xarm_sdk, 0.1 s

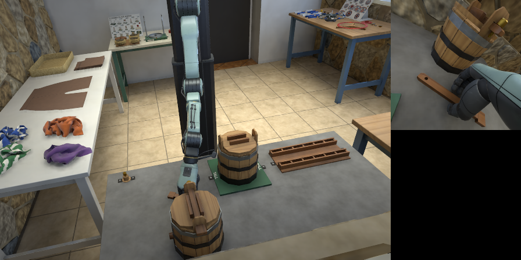R 706 -59 14, 0 1 -100, 93 -36 0, 36, tips 19 28 148, 31 84 150, 8 84 150, -13 48 79. Base. Camera 1534 -12 935, -83 -1 -56, 5 100 -8
arm.set_servo_cartesian([706.1, -58.7, 13.6, 180.0, -0.4, 69.2])
arm.set_gripper_position(269)
arm.move_thumb(18.9, 28.3, 148.4)
arm.move_index(30.9, 83.8, 150.1)
arm.move_middle(8.1, 83.9, 149.8)
arm.move_ring(-13.4, 48.3, 78.8)
base.move(0.0, 0.0, 0.0)

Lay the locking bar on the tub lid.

arm.set_servo_cartesian([706.2, -58.7, 17.5, 180.0, -0.4, 69.2])
arm.set_gripper_position(297)
arm.move_thumb(19.0, 25.3, 148.4)
arm.move_index(30.9, 86.8, 150.1)
arm.move_middle(8.1, 86.9, 149.8)
arm.move_ring(-13.4, 48.3, 79.9)
